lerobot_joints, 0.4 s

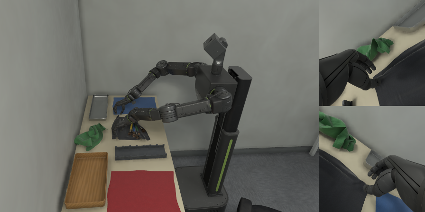R joints 77 43 -109 79 31 -30 85, 651 -237 54, 18 13 -98, 98 -5 17, 22, tips 13 22 104, 18 57 106, 4 57 105, -11 57 102, -23 58 92. L joints 80 7 -115 64 36 -43 94, 655 -22 55, 16 -10 -98, -98 5 -17, 22, tips 13 -22 105, 18 -57 105, 3 -57 105, -11 -57 102, -23 -59 92. Torso joints 737. Base. Camera 636 1297 1069, -16 -84 -52, -99 14 7
{"right_j1.pos": 77.2, "right_j2.pos": 43.3, "right_j3.pos": -109.2, "right_j4.pos": 79.0, "right_j5.pos": 30.6, "right_j6.pos": -29.6, "right_j7.pos": 84.8, "right_grip.pos": 28, "right_thumb_x.pos": 13.0, "right_thumb_y.pos": 22.0, "right_thumb_z.pos": 104.3, "right_index_x.pos": 17.8, "right_index_y.pos": 56.7, "right_index_z.pos": 105.5, "right_middle_x.pos": 3.7, "right_middle_y.pos": 57.1, "right_middle_z.pos": 104.8, "right_ring_x.pos": -10.9, "right_ring_y.pos": 56.9, "right_ring_z.pos": 102.2, "right_little_x.pos": -23.2, "right_little_y.pos": 58.2, "right_little_z.pos": 91.9, "left_j1.pos": 79.7, "left_j2.pos": 6.6, "left_j3.pos": -115.5, "left_j4.pos": 63.8, "left_j5.pos": 35.8, "left_j6.pos": -42.6, "left_j7.pos": 94.2, "left_grip.pos": 28, "left_thumb_x.pos": 12.8, "left_thumb_y.pos": -22.0, "left_thumb_z.pos": 104.8, "left_index_x.pos": 17.9, "left_index_y.pos": -56.7, "left_index_z.pos": 105.0, "left_middle_x.pos": 3.3, "left_middle_y.pos": -57.0, "left_middle_z.pos": 105.3, "left_ring_x.pos": -10.6, "left_ring_y.pos": -57.2, "left_ring_z.pos": 102.0, "left_little_x.pos": -23.4, "left_little_y.pos": -58.7, "left_little_z.pos": 91.9, "t1.pos": 736.9, "forward.pos": 0.0, "left.pos": 0.0, "turn_left.pos": 0.0}

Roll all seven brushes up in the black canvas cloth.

{"right_j1.pos": 84.9, "right_j2.pos": 48.7, "right_j3.pos": -113.4, "right_j4.pos": 87.4, "right_j5.pos": 44.5, "right_j6.pos": -32.3, "right_j7.pos": 76.6, "right_grip.pos": 28, "right_thumb_x.pos": 12.5, "right_thumb_y.pos": 21.6, "right_thumb_z.pos": 103.7, "right_index_x.pos": 17.5, "right_index_y.pos": 57.1, "right_index_z.pos": 105.0, "right_middle_x.pos": 3.7, "right_middle_y.pos": 58.0, "right_middle_z.pos": 104.7, "right_ring_x.pos": -10.9, "right_ring_y.pos": 56.2, "right_ring_z.pos": 102.2, "right_little_x.pos": -23.1, "right_little_y.pos": 58.3, "right_little_z.pos": 91.8, "left_j1.pos": 86.0, "left_j2.pos": 19.5, "left_j3.pos": -114.7, "left_j4.pos": 88.3, "left_j5.pos": 37.9, "left_j6.pos": -48.3, "left_j7.pos": 98.9, "left_grip.pos": 27, "left_thumb_x.pos": 12.8, "left_thumb_y.pos": -22.1, "left_thumb_z.pos": 104.8, "left_index_x.pos": 17.9, "left_index_y.pos": -56.7, "left_index_z.pos": 105.0, "left_middle_x.pos": 3.3, "left_middle_y.pos": -57.4, "left_middle_z.pos": 105.4, "left_ring_x.pos": -10.5, "left_ring_y.pos": -57.3, "left_ring_z.pos": 102.0, "left_little_x.pos": -23.3, "left_little_y.pos": -58.8, "left_little_z.pos": 91.9, "t1.pos": 736.6, "forward.pos": 0.0, "left.pos": 0.2, "turn_left.pos": 0.0}
